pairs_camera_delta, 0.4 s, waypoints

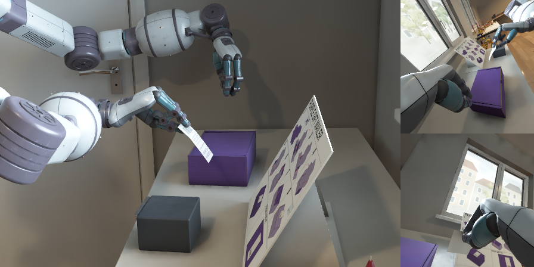R -46 -22 1383, 84 51 20, 54 -68 -50, 0, tips 22 48 152, 25 64 155, 9 56 79. L 82 -132 1713, 3 100 8, -40 -6 92, 0, tips 21 -52 153, 30 -67 155, 6 -63 154. Base. Camera 543, -4 -96 -27

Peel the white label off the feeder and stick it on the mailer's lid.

R: position x=+43 y=-30 z=+90 grip=+1 thumb thumb_x=+1 thumb_y=+8 thumb_z=-3 index index_x=+1 index_y=-9 index_z=-3 middle middle_x=+0 middle_y=+0 middle_z=+0 | L: position x=+0 y=+0 z=+0 rotation rx=-0.1 ry=+0.0 rz=+0.0 thumb thumb_x=+0 thumb_y=-3 thumb_z=-1 index index_x=+0 index_y=+3 index_z=+0 middle middle_x=+0 middle_y=+0 middle_z=+0 | base forward=+0 left=+0 turn_left=+0.0
